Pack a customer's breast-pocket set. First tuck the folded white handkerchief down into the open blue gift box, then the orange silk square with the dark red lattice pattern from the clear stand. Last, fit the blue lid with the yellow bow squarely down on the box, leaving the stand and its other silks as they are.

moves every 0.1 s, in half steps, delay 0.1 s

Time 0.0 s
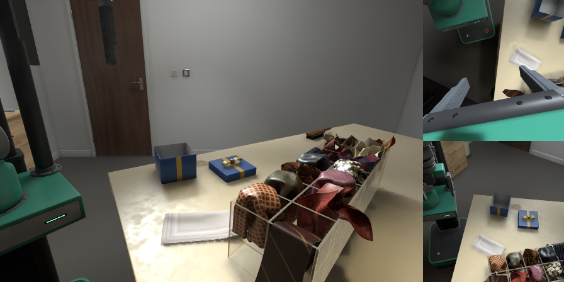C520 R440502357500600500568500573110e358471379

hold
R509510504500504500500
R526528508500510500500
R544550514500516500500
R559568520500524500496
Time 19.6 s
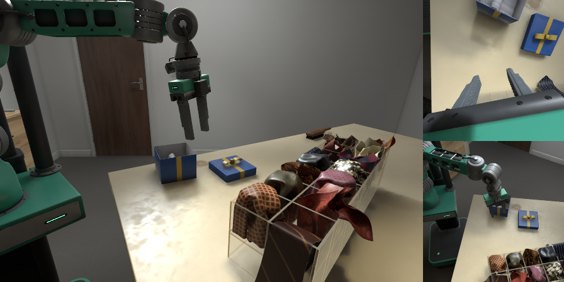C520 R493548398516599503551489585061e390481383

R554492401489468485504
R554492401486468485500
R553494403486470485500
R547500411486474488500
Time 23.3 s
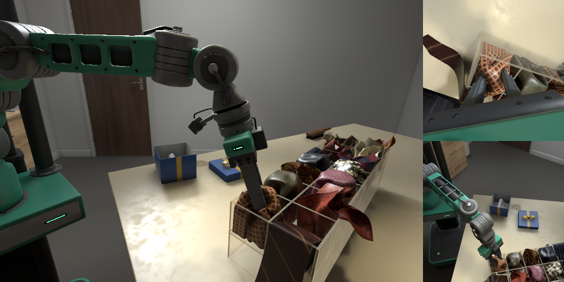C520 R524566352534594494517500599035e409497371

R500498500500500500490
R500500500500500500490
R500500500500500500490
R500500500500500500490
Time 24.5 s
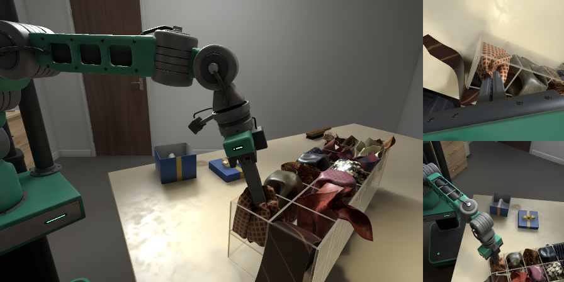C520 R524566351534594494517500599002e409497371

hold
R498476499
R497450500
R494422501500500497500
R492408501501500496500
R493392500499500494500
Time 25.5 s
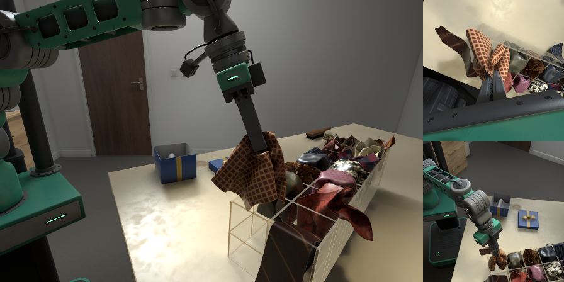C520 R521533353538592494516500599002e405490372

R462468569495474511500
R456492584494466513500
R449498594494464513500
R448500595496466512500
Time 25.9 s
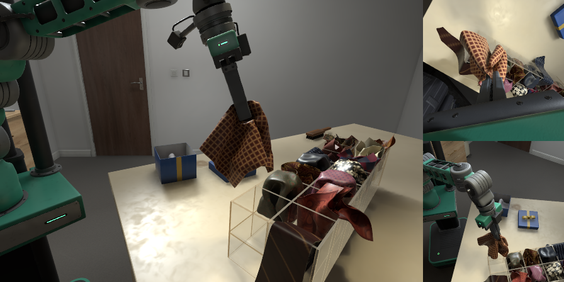C520 R513526368534594497496504600002e399486377

R449504598496466512500
R449506598496464512500
R447506600496464512500
R451510598496466512500
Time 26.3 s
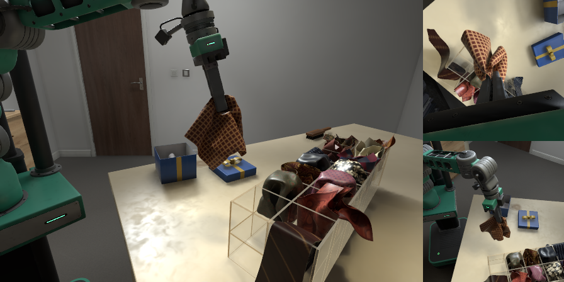C520 R502527388526596502471507595002e393482383

R450514597495466511500
R451518595495466511500
R450520592495466511500
R451524590495466511500
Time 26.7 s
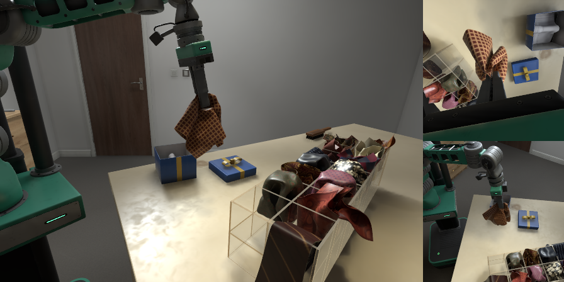C520 R491530408518598503448507585002e389481388

R450526592496464509500
R451524595496464509500
R450526597495466511500
R451528595495466511500
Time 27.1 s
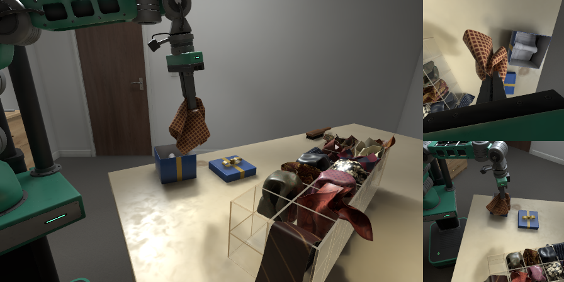C520 R481535428510599504428505569002e388481394

R449528594496464509500
R453526589496466509500
R457522582496470509500
R467520565495476507500
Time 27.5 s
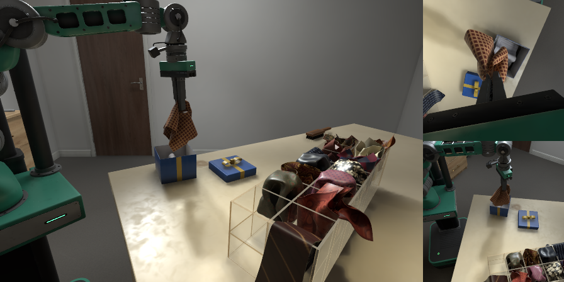C520 R471541447502600501413501549002e389484401

R476514542498484503500
R487508518500492500500
R495504507
hold
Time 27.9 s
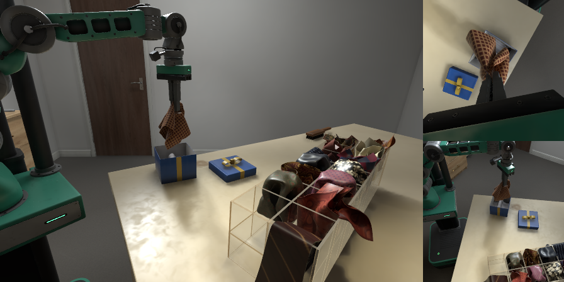C520 R467543455500600500408500540002e390484403

hold
hold
hold
hold
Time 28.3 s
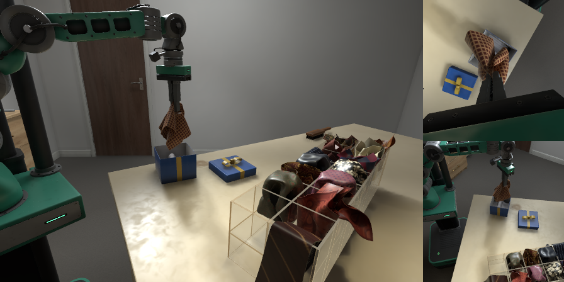C520 R467543455500600500408500540002e389484403

hold
hold
hold
hold
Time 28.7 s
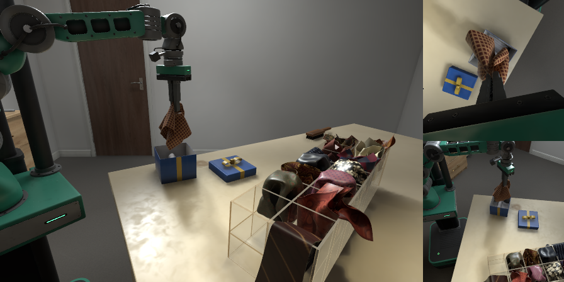C520 R467543455500600500408500540002e389484403

hold
hold
R500514500499508502500
R499532502499516502500
R499552502500526500500
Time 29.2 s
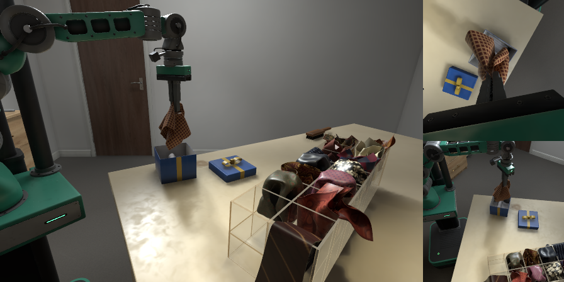C520 R467545455500600500410500543002e390485404

R499562504501532498500
R503568507501532498500
R505572511500526500500
R505576513500520500500
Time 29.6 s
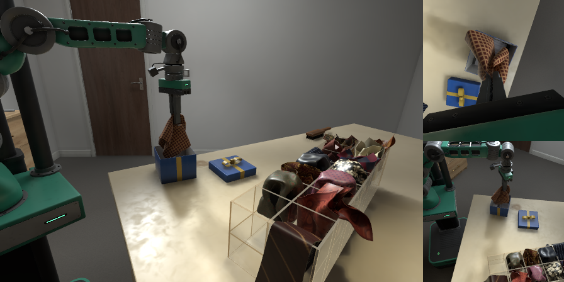C520 R467559456500600500421500562002e390486405

R505578511500514500500
R504576505501508498500
R501574498
R497568491
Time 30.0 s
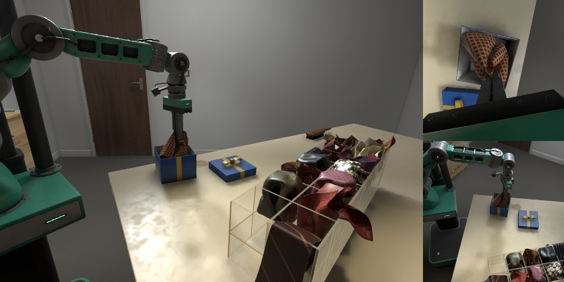C520 R468575458500600500427500568002e393489406

R494562484
R490556479
R490552479
R490548479
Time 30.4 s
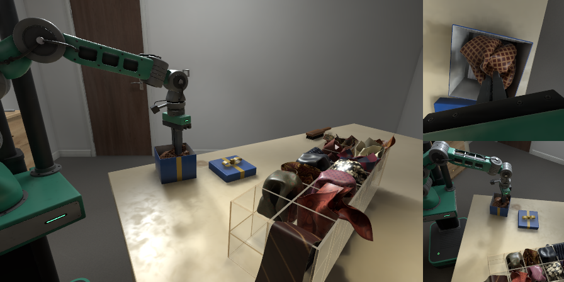C520 R466588454500600500427500568002e393490406

R494540481500500500528
R495524489
R498508496
hold
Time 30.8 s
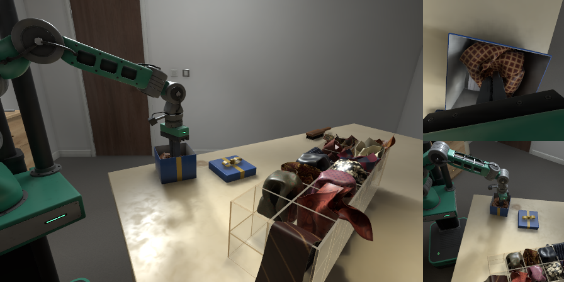C520 R465595451500600500427500568002e393491405

hold
hold
hold
hold
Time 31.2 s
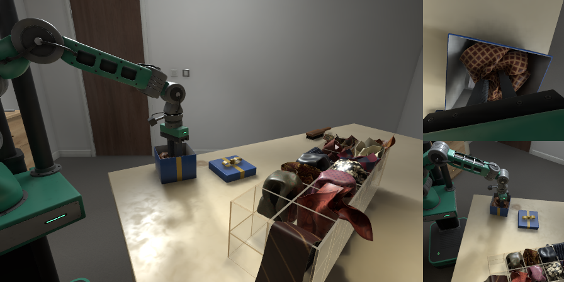C520 R465595451500600500427500568030e393490405

hold
hold
R500478500
R500452500
R500422500
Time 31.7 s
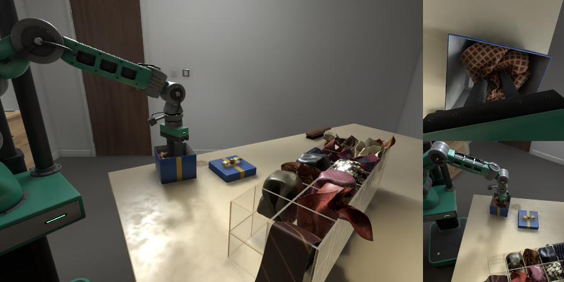C520 R465592451500600500427500568030e392489404

R503406500
R514400500
R530408502501502498504
R563442505506508492500
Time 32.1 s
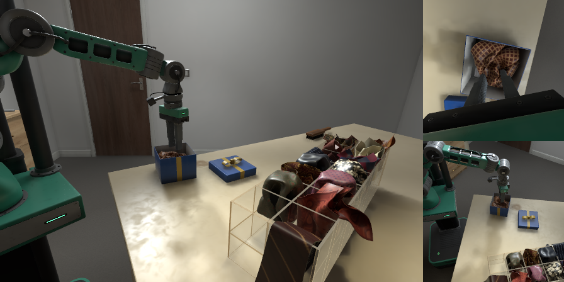C520 R467572451501600501427500568030e390486402

R593478506510512485507
R609504508514514483500
R614510509514514483509
R612516507517514483500
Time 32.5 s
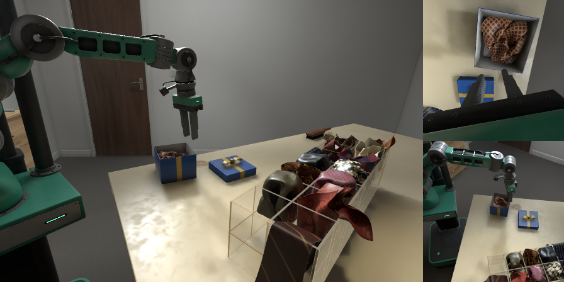C520 R486568453510599508433501574041e399492404

R611522509519514484500
R597536507515510486500
R584546505510506490500
R568558504506502492500
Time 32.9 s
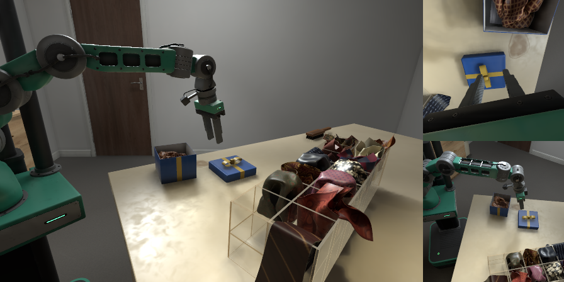C520 R507573454520597516439500580042e411503404

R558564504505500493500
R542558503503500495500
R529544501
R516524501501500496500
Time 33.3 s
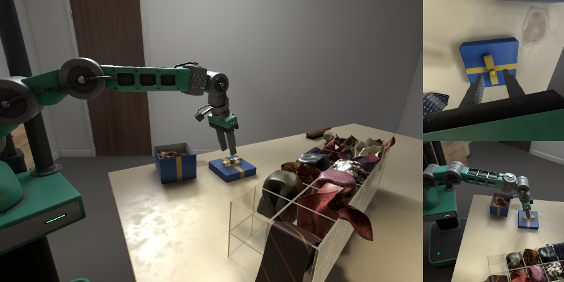C520 R518585455523596518440499580042e418514405

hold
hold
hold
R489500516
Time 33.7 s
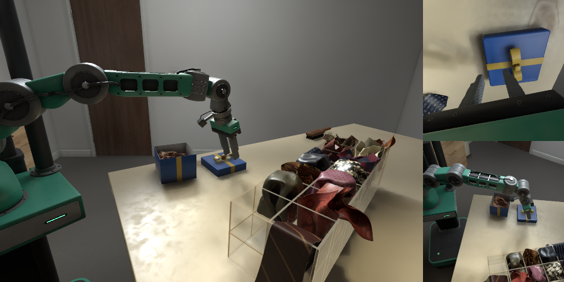C520 R519587455525595518440500580042e418514405

R474500533
R466502545500498500500
R468506546
R483518535500498500500
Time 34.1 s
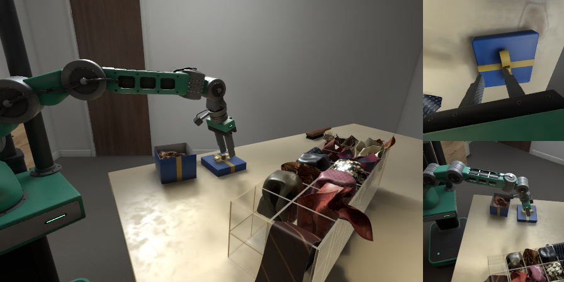C520 R514587462524595519439500579042e415512409

R495528521
R503534509
R507530507
R504518505
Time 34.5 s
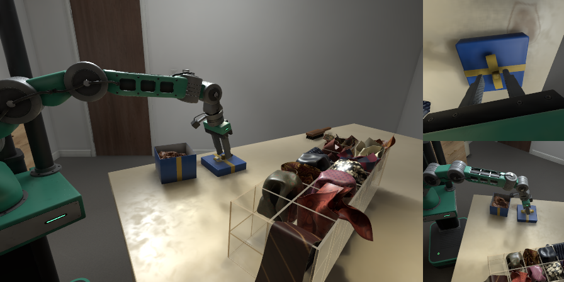C520 R513593466524595518439500579042e416516411

hold
hold
R500500500500500500460
R501500498500500500460
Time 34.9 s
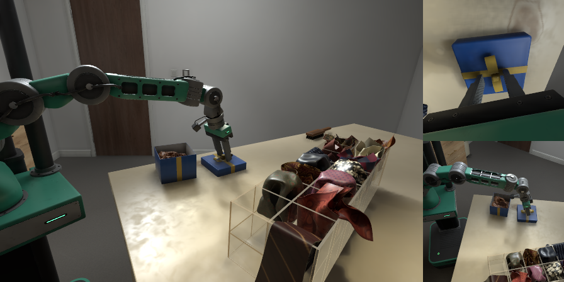C520 R514595467524595519439500579042e416516411

R500500500500500500460
R500498500500500500462
hold
hold
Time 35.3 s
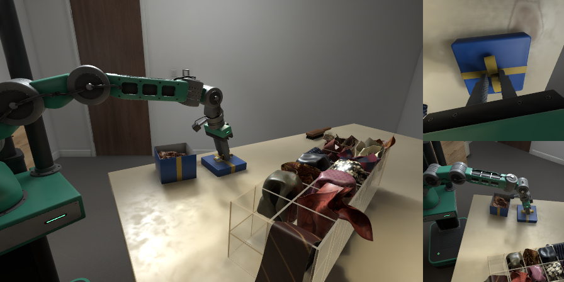C520 R514595467524595519439500579018e416516411

hold
hold
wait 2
R498478499
R498452499
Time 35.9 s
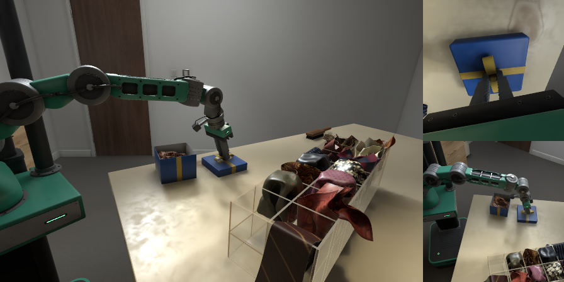C520 R514593467524595519439500579017e416516411

R498424499500502500500
R497410498500504500500
R492400497500504500500
R482400495500504500500
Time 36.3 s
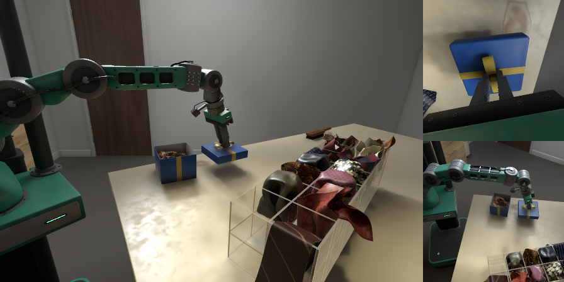C520 R513575467525595518440500580017e414510410

R454424485499506502500
R425452475499508502500
R405476468500506500500
R398490465499506502500
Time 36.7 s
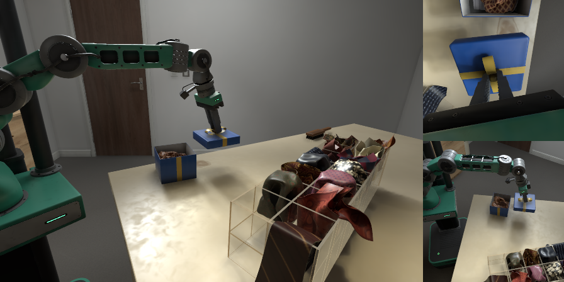C520 R499564462527595518444500583017e400493405

R398502465498506503500
R399502466499506502500
R402500466499506502500
R410500469499506502500
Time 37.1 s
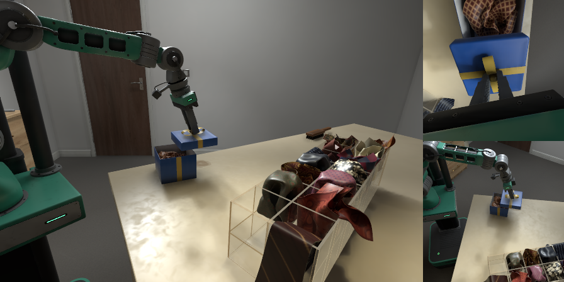C520 R478564455528595516448500585017e382481397

R427508476
R447514482498502503500
R468522490
R486526495500502503500
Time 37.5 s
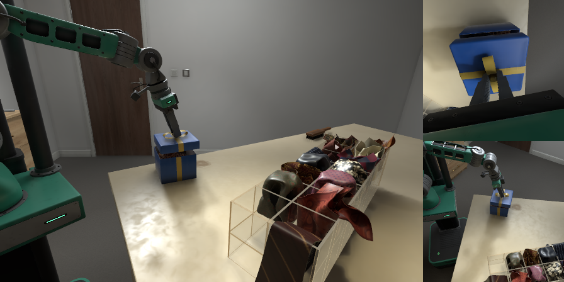C520 R466566451527595515450501586017e372478392

R496518499
R500506500
hold
hold
R500502500
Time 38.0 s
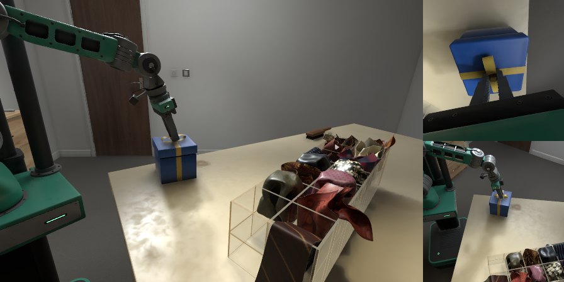C520 R466569451526595515450500587017e373478392

R500506500
R498510499498498499500
R498510499
R500510500
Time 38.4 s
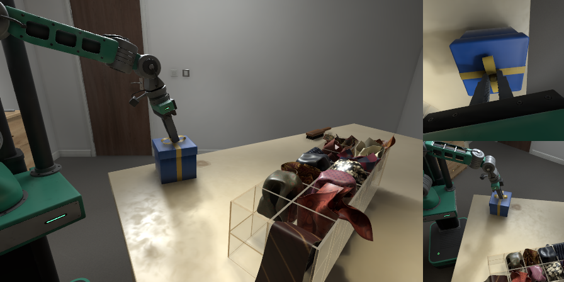C520 R466570451527595515449501586017e373478392

R500512500
R500516497
R498518499
R500496500499500502500
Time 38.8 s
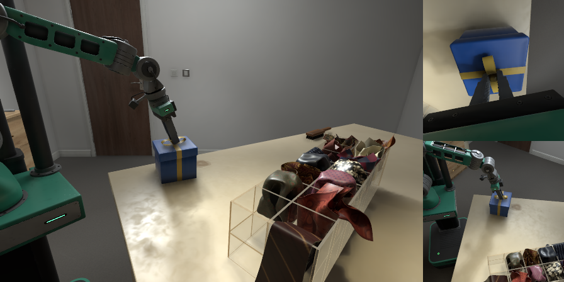C520 R466573451527595515449500586017e373478393

hold
hold
hold
hold
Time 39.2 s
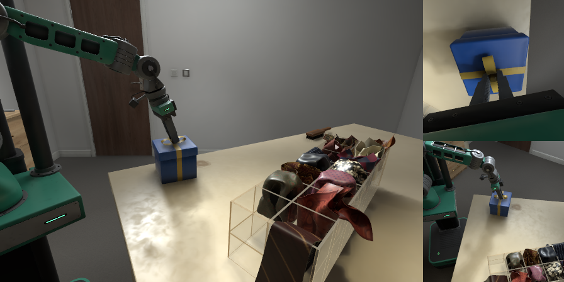C520 R466571451527595516450500586017e373478392

hold
R498498499499500502500
R500496500496502502500
R502496501495502504500
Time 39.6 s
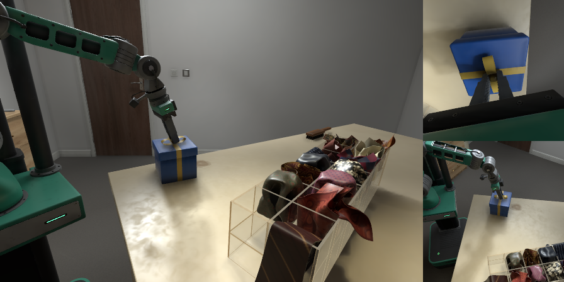C520 R466571451526595515450501587017e373478393

R502502501
R502510501
R500514500
R500512500
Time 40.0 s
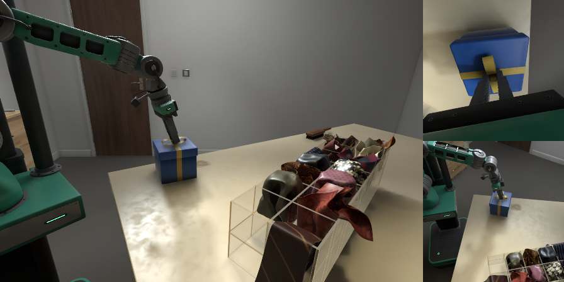C520 R466572451525596513450501587017e375479394

R500510500
R498510499
R498512499
R500512500
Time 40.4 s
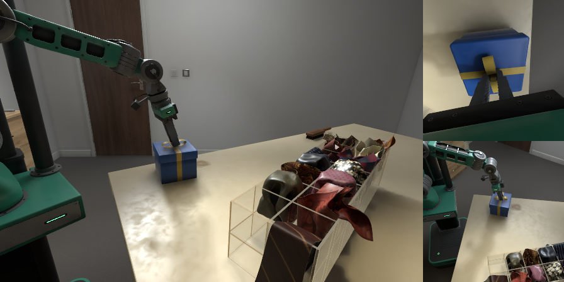C520 R466575451525596513450501587017e375479394

R500512500
R500510500
R500510500
R500512500
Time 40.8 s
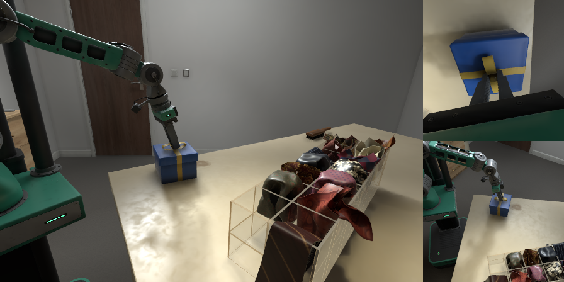C520 R466577451525596513450501587017e376479395

R500510500
R500500500
hold
hold
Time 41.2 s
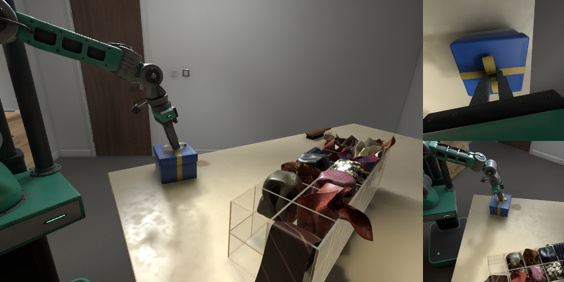C520 R466577451525596513450501587017e376480395

hold
hold
hold
R500500497500500500522
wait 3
